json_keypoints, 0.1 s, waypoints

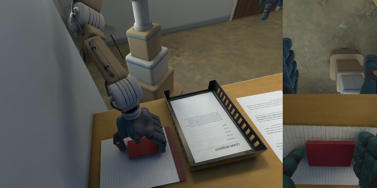R 441 -656 37, 6 -6 -100, 70 71 0, 122, tips 0 -75 180, 43 73 183, 14 73 183, -14 73 183, -43 73 183. L 653 241 224, 0 0 -100, 0 -100 0, 156, tips 0 97 180, 43 -93 183, 14 -93 183, -14 -93 183, -43 -93 183. Camera 660 -820 598, -48 48 -73, 80 58 -14
{"right": {"points": [433.2, -648.6, 157.0, 391.2, -706.3, 37.3, 490.6, -605.6, 37.6], "thumb": [0.0, -74.6, 180.3], "index": [42.7, 72.7, 183.3], "middle": [14.2, 72.7, 183.3], "ring": [-14.2, 72.7, 183.3], "little": [-42.7, 72.7, 183.3]}, "left": {"points": [653.0, 240.7, 343.7, 652.7, 152.7, 223.5, 652.6, 329.1, 223.8], "thumb": [0.0, 96.6, 180.2], "index": [42.7, -93.4, 183.4], "middle": [14.2, -93.4, 183.4], "ring": [-14.2, -93.4, 183.4], "little": [-42.7, -93.4, 183.4]}}

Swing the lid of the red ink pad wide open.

{"right": {"points": [424.0, -640.1, 154.6, 380.7, -695.1, 33.9, 470.5, -584.7, 35.3], "thumb": [0.0, -75.9, 180.1], "index": [42.7, 71.7, 183.3], "middle": [14.2, 72.9, 183.2], "ring": [-14.2, 72.9, 183.2], "little": [-42.7, 72.9, 183.2]}, "left": {"points": [653.6, 240.8, 343.0, 653.4, 152.7, 222.9, 653.4, 329.1, 223.1]}}
